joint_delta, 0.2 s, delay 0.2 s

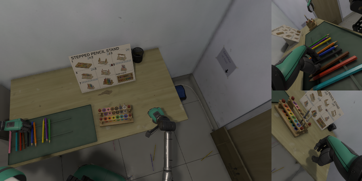R joints 48 36 -35 77 65 -66 -37, 607 -219 899, 10 -7 -99, 62 78 1, 24, tips 15 27 124, 21 66 125, 4 66 126, -13 67 122, -28 69 110. L joints -25 51 29 68 -70 82 80, 260 532 771, 6 -21 -98, -60 78 -20, 11, tips 15 -34 124, 23 -60 125, 6 -60 125, -10 -40 66, -22 -39 60. Torso joints 294. Base. Camera 271 -228 1937, 41 16 -90, 37 -93 1

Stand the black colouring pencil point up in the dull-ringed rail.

R500500500500500500500501t500500500i500500500r500499500l500500500 L502500498498500499499492t500496500i500503500m500505500r500500500l500500500 B500500500
